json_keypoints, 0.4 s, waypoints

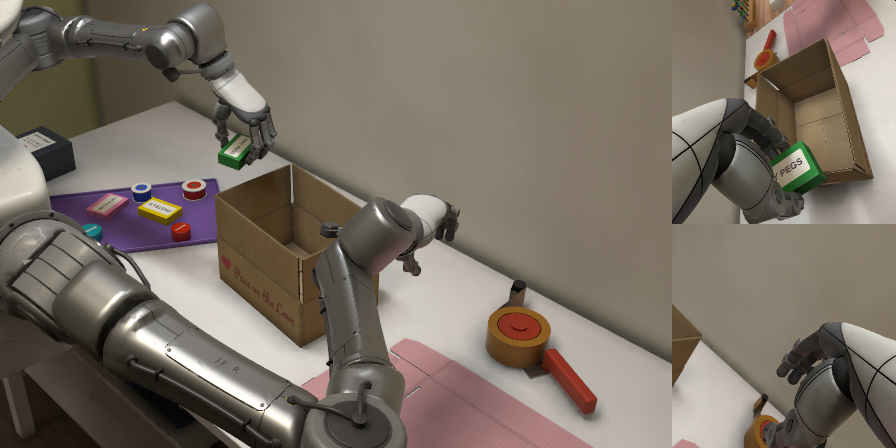R 608 -293 272, 40 14 -91, 85 31 42, 54, tips 13 16 134, 25 85 135, 6 86 135, -12 87 131. L 578 158 262, 1 21 -98, -42 89 18, 40, tips 14 -22 134, 25 -78 136, 7 -78 136, -11 -78 132. Base. Camera -207 -1058 1046, 54 64 -55, 77 -64 1
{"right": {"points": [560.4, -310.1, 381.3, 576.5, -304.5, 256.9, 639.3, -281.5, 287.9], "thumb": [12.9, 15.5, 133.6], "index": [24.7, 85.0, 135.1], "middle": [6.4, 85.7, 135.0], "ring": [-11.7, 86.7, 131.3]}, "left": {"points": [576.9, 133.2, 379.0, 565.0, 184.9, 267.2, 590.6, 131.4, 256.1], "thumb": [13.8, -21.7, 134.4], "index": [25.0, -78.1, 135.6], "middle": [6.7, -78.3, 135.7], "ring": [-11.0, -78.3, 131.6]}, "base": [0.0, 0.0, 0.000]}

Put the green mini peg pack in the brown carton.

{"right": {"points": [560.5, -311.3, 380.9, 576.5, -305.4, 256.5, 639.4, -282.4, 287.6], "thumb": [12.5, 15.6, 133.6], "index": [25.0, 84.4, 135.4], "middle": [6.3, 86.3, 135.7]}, "left": {"points": [619.4, 34.6, 342.7, 627.5, 84.7, 231.6, 629.7, 40.4, 221.1], "thumb": [14.8, -34.5, 132.3], "index": [24.8, -71.5, 134.4], "middle": [6.6, -73.6, 134.6], "ring": [-10.9, -76.8, 131.4]}, "base": [-0.1, 0.1, 0.000]}
